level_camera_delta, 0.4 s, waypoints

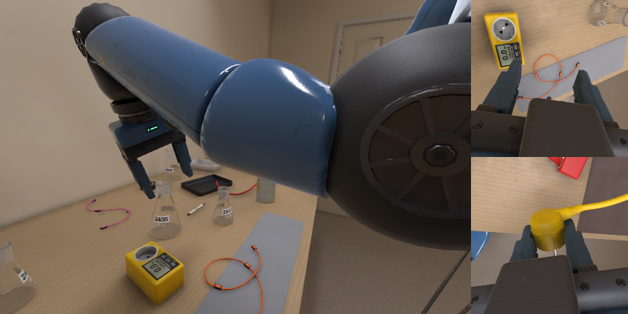R 299 106 897, -11 99 10, 15 -9 99, 36. L -120 126 345, 18 93 31, 73 -34 60, 67. Base. Camera 324, 1 22 97, 100 -4 0

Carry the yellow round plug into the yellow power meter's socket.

R410468433515448514465 L529478539526488473500 B500500500
